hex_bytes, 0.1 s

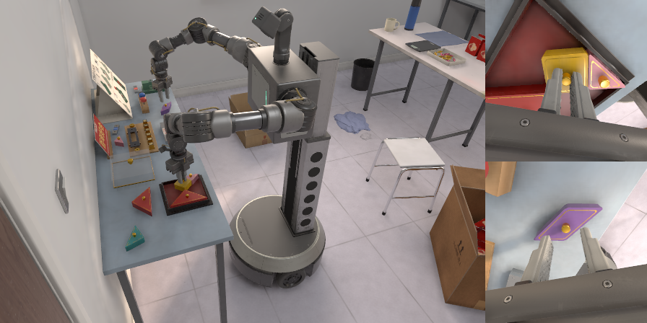R -437 1017 1812, 0 100 0, 55 0 84, 36. L -256 1042 1157, 1 100 0, 68 0 73, 12. Base. Camera 1096, 0 63 78, 100 0 0

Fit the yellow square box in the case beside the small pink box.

800800800800800800AB17FF804815800800800FFE800800800
